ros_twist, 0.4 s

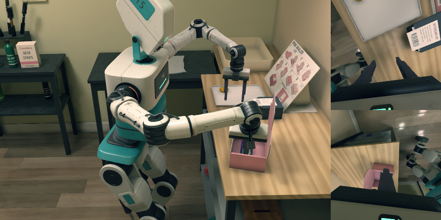R 540 -222 200, -1 43 -90, -100 -3 0, 0. L 437 315 116, 1 -1 -100, 100 3 1, 76. Base. Camera 563 -1318 1031, -25 82 -52, 96 28 -3

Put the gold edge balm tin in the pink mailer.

right_twist: {linear: {x: 0.000, y: 0.000, z: 0.000}, angular: {x: 0.00, y: 0.00, z: 0.00}}
right_gripper: {position: 0.000}
left_twist: {linear: {x: -0.069, y: 0.232, z: -0.043}, angular: {x: 0.00, y: 0.00, z: 0.00}}
left_gripper: {position: 0.076}
cmd_vel: {linear: {x: 0.000, y: 0.000}, angular: {z: 0.000}}
